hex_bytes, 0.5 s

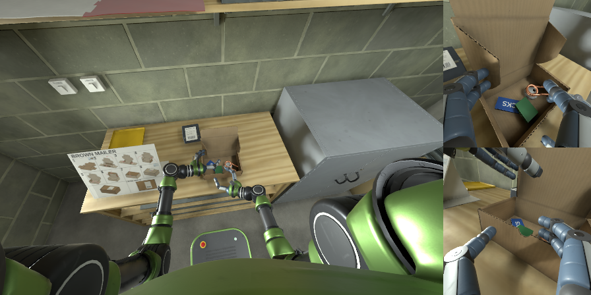R 1 844 363, -60 17 78, 75 -22 62, 70, tips 0 -44 145, 12 43 147, -12 44 147. L -63 762 434, 52 38 76, 84 -5 -55, 90, tips 0 54 145, 12 -54 147, -12 -52 147. Base. Head -9 57. Camera 925, 0 84 55, 100 0 0

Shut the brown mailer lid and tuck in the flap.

8008008008008008007198008008008008008008007F37FF937802AC795582D6D049F800800800800800800800800800800800800800800
